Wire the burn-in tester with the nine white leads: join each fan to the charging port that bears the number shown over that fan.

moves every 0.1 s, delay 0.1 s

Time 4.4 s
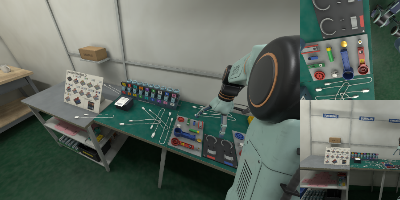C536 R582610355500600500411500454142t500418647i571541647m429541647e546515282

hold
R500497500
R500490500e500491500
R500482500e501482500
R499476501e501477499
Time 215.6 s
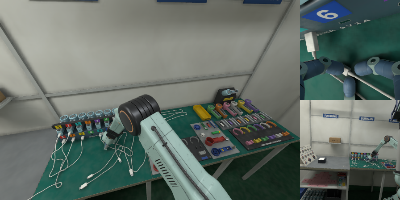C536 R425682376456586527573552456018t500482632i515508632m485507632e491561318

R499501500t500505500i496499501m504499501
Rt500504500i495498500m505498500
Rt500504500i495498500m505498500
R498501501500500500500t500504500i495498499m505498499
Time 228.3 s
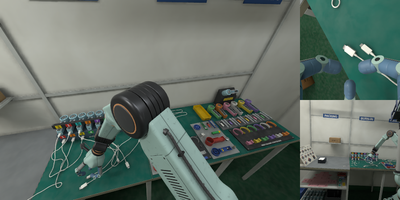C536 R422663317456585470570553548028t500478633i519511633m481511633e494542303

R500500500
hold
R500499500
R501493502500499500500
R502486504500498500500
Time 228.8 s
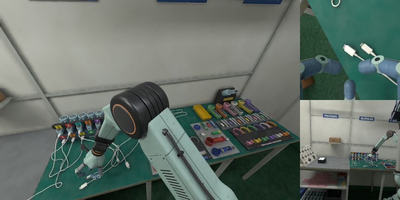C536 R422663317457585470570553548028t500478633i519511633m481511633e494542303

R501480507501493501500
R500477509502487502500
R498482513503481503500
R496490515503475503500
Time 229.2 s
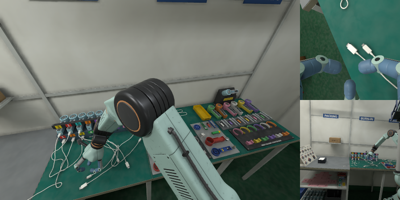C536 R422654320459585466561553559028t500478633i519511633m481511633e497540302

R497498518504470502500
R499502521504467502500
R503505524504465502500
R508507527504464501500
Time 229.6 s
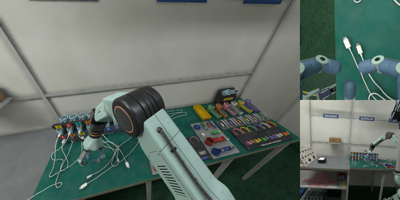C536 R422653328475586455525551582028t500478633i519511633m481511633e493548308

R513507529503465499500
R518507532502465497500
R524507534501466495500
R528507533501468494500
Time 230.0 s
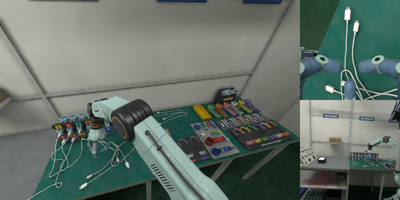C536 R430656341502588452480548586028t500478633i519511633m481511633e486563315

R527509526500474494500
R524512517500481494500
R517513506500489496500
R510512499500495498500
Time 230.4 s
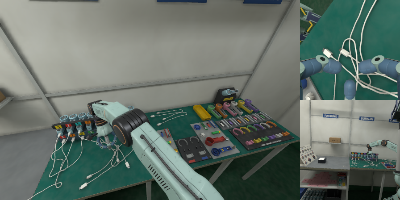C536 R441661351525586456455550574028t500478633i519511633m481511633e484577320

R505507498500498499500
hold
R500501499
hold
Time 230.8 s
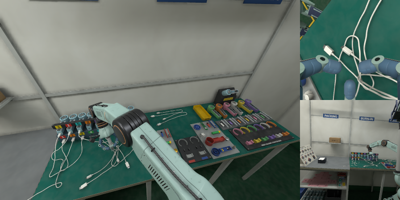C536 R443663351528586457454551572028t500478633i519511633m481511633e483578320

Rt500502500i499499499m501499499
R501504498t500506497i492495495m508496495
R504509496t500504500i496498500m503498500
R506514494500499500500t500507496i490494494m510494494
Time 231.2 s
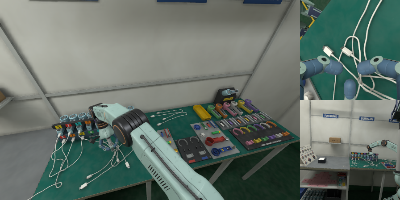C536 R444665350528586457454551572021t500481631i516509631m484509631e483577320

R508519492t500500501i501501502m499501502
R509523490500498500500t500504498i493496496m507496496
R509525489t500497503i504502504m496503504
R507523491500499500500
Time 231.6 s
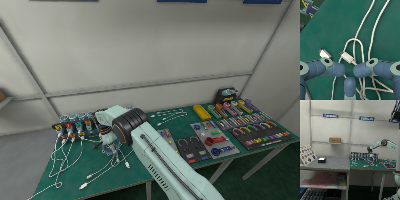C536 R447673346529586457452551571011t500485630i511506630m489506629e484576319

R505520495t500497502i505503503m495503503
R503515497
R502509498
R501505499
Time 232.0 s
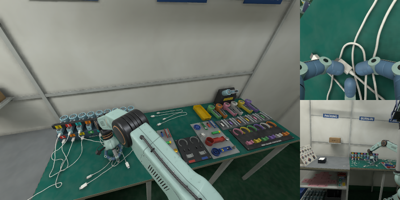C536 R449681344529586457452551571019t500482633i515509632m485509632e483578320

hold
hold
hold
R500503499i501501501
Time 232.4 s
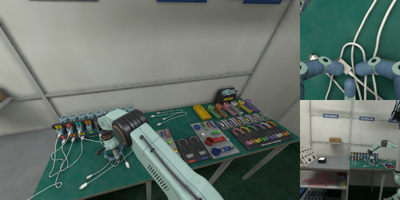C536 R449681344529586458452551571020t500482632i515509632m484509632e483578320

R500504499
Ri502501502
Rt500501501
hold
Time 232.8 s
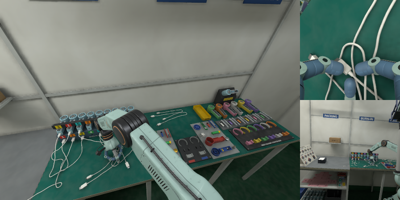C536 R449681344529586458452551571020t500481632i515509632m484509632e483578320

hold
hold
hold
R501499499t500502501i503501502
